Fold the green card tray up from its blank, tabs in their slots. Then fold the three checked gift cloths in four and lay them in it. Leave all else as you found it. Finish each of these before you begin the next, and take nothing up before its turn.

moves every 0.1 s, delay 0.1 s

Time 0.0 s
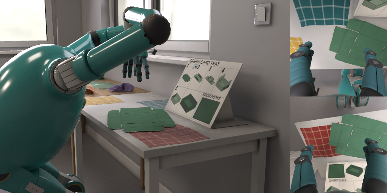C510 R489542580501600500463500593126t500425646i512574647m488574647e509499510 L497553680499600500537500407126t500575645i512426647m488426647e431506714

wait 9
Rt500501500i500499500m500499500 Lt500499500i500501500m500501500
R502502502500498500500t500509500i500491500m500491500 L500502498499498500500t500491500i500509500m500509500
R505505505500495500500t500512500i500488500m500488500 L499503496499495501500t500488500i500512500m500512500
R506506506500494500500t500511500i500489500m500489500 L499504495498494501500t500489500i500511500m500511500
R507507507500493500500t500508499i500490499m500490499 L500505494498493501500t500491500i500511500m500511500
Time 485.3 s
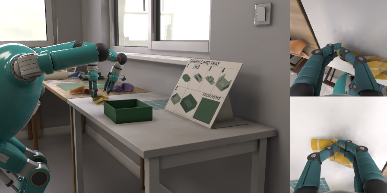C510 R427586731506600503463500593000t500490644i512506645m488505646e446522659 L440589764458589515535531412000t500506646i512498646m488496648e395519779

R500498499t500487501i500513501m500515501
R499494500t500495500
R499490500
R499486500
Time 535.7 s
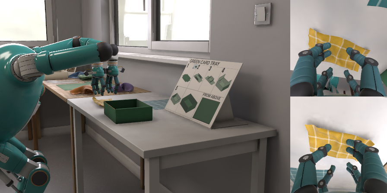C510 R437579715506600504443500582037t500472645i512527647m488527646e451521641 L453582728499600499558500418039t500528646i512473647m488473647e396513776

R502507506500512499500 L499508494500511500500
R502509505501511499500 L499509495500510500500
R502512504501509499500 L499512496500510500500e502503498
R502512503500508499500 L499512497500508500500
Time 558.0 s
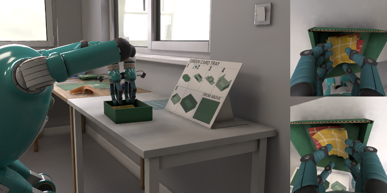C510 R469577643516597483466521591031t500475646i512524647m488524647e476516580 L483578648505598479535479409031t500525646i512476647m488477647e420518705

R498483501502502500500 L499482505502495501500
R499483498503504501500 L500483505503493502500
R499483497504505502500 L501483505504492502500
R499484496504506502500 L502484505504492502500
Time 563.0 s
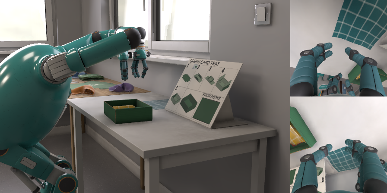C510 R474556699507600500493500600033t500475646i512524647m488524647e485506626 L493558725499600499569500428032t500525646i512476647m488476647e428505762

R512501497500509501500 L503502504500490500500
R513501497500510501500 L504502504500489500500
R514502496500512500500 L505502505500488500500
R515502496500512500500 L506503505500488500500
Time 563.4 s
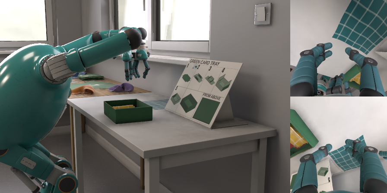C510 R479556697506600500507500600033t500474646i512525647m488525647e486506624 L494559727499600499579500439033t500526646i512476647m488476647e428506762

R517503497500512500500 L506504505501487500500
R518504497500513500500 L506505505501486500500
R519504497500513500500 L507505506500486500500
R520504498500513501500 L508506506500486499500
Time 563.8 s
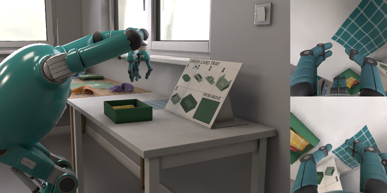C510 R486557696505600499526500597033t500474646i512525647m488525647e487508623 L497560729499600500590500456033t500526646i512476647m488476647e429507761

R521505498500514501500e501502499 L508507505500486499500
R522505499500514500500e500500499 L508507505500486500500
R523505499500514500500 L509507505500485500500
R523506499500514500500 L510508505501485500500
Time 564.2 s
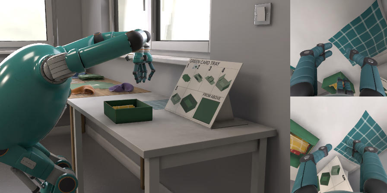C510 R495559695504600498545500589033t500474646i512525647m488525647e487509622 L500563732500600499597500476033t500526646i512476647m488476647e431508760

R523507500500515500500 L510509505501485500500
R524508500500515500500 L510508504500485500500
R524509501500514500500 L510509505500485500500
R525510501500513499500 L511510504500486500500
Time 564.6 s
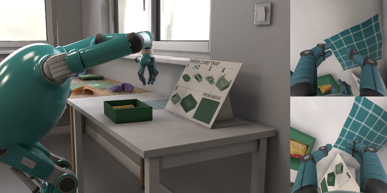C510 R505562695502600497563501577033t500474646i512525647m488525647e488511624 L505567734500600500600500498033t500526646i512476647m488476647e434510757

R525513502500513499500 L511512504500486500500
R526515502500513500500 L511513504500486500500
R526516503501513500500 L511514504500487499500
R525516503501512499500 L511514504500488499500
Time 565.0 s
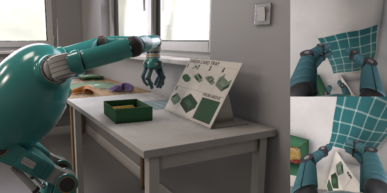C510 R516567695501600497578501563033t500474646i512525647m488525647e488515628 L509572735499600500598501520033t500526646i512476647m488476647e437514754

R524517503500511499500 L511514504500488500500
R523516504500510499500 L511513503500489500500
R522515504500510499500 L510513503500490500500
R521514504500509499500 L509512503501491500500
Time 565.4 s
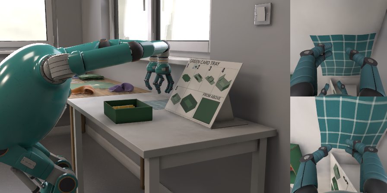C510 R526575697501600497587500549033t500474646i512525647m488525647e487521635 L514578737500600500593500537033t500526646i512476647m488476647e440518750

R518513503500508500500 L508511502501492500500
R515511502500507500500 L507510502500493500500
R509506502 L504506501500496499500
L501502500500498499500
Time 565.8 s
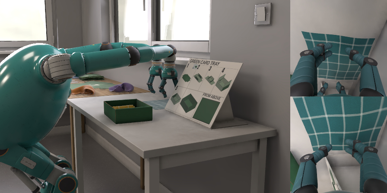C510 R534580698500600497593501538033t500474646i512525647m488525647e483527646 L518583738499600500588501548033t500526646i512476647m488476647e443522745

hold
hold
hold
hold
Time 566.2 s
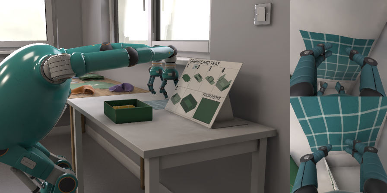C510 R535581698501600497593500537033t500474646i512525647m488525647e482527648 L518583738500600500587500550033t500526646i512476647m488476647e443522745

hold
hold
R500500499
hold
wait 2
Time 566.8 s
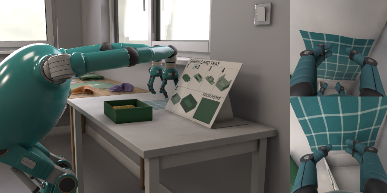C510 R535580698501600497593500537033t500474646i512525647m488525647e482527647 L518583738500600500587500550033t500526646i512476647m488476647e443522745

R501502499 L500502500
R503505498 L500504500
R504507498 L500507500
R504507498 L500508501
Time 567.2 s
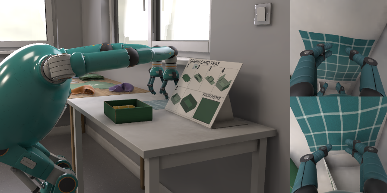C510 R536582697501600497593500537033t500474646i512525647m488525647e482528647 L518584738500600500587500550033t500526646i512476647m488476647e443523745

R504508497 L500508501
R504509497 L500509500
R504509498500501499500 L500509500
R502509499 L500509500
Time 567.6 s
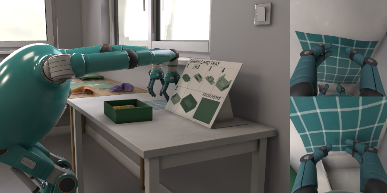C510 R538585696501600497593500537033t500474646i512525647m488525647e482530648 L518588738500600500587500550033t500526646i512476647m488476647e443525746

R502509498 L500508500
R502509498 L500508500
R501508500 L500507501
R501506500 L500506501
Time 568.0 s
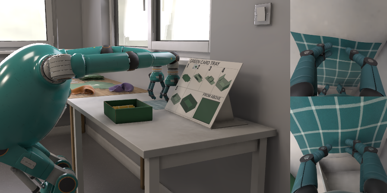C510 R539589696502600497593500536033t500474646i512525647m488525647e482532648 L518592738500600500587500550033t500526646i512476647m488476647e443526746

R501503500
R500501500
hold
hold
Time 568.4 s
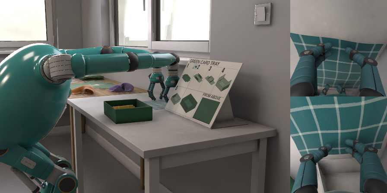C510 R539591696502600497593500536033t500474646i512525647m488525647e482533648 L518593738500600500587500550033t500526646i512476647m488476647e444527746

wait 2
R500501500 L500501500
R500504500 L500503500
R500505500 L499505500
R500505500 L500505500
R500504500 L500504500
